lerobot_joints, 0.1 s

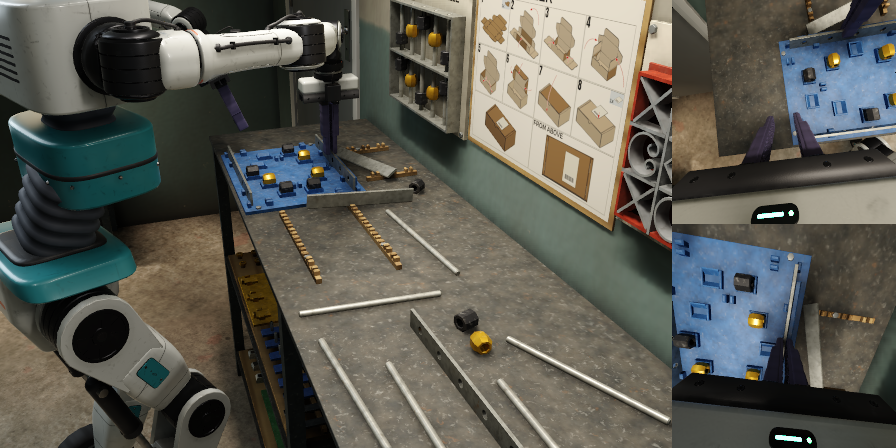R joints 87 3 -97 47 -87 83 -21, 588 -44 46, 0 0 -100, 91 -42 0, 5. L joints 99 52 -107 116 -105 62 43, 493 181 83, 34 -15 -93, -42 -91 0, 36. Torso joints 332. Base. Camera -365 -1151 552, 59 68 -43, 75 -67 -2
{"right_j1.pos": 87.4, "right_j2.pos": 2.9, "right_j3.pos": -97.0, "right_j4.pos": 46.9, "right_j5.pos": -87.0, "right_j6.pos": 83.1, "right_j7.pos": -21.0, "right_grip.pos": 4, "left_j1.pos": 98.7, "left_j2.pos": 52.0, "left_j3.pos": -106.9, "left_j4.pos": 115.8, "left_j5.pos": -104.6, "left_j6.pos": 62.1, "left_j7.pos": 43.1, "left_grip.pos": 28, "t1.pos": 332.1, "forward.pos": 0.0, "left.pos": 0.0, "turn_left.pos": 0.0}

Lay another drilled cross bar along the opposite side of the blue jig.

{"right_j1.pos": 87.4, "right_j2.pos": 2.8, "right_j3.pos": -97.1, "right_j4.pos": 46.9, "right_j5.pos": -87.1, "right_j6.pos": 83.1, "right_j7.pos": -21.0, "right_grip.pos": 0, "left_j1.pos": 98.7, "left_j2.pos": 52.1, "left_j3.pos": -106.9, "left_j4.pos": 115.9, "left_j5.pos": -104.6, "left_j6.pos": 62.1, "left_j7.pos": 43.1, "left_grip.pos": 28, "t1.pos": 332.2, "forward.pos": 0.0, "left.pos": 0.0, "turn_left.pos": 0.0}
